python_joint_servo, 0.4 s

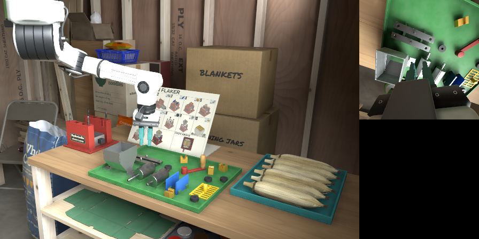R joints -42 77 107 114 -67 -85 -107, 683 -88 127, 4 8 -100, 52 -85 -5, 19. Torso joints 553. Base. Camera -237 -798 544, 82 50 -27, 52 -85 2
arm.servo_j([-0.730, 1.340, 1.859, 1.989, -1.175, -1.481, -1.872])
arm.gripper.move(0.019)
torso.move(0.553)
base.move(0.000, 0.000, 0.000)

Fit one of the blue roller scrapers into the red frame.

arm.servo_j([-0.492, 1.283, 1.854, 1.943, -1.170, -1.457, -1.753])
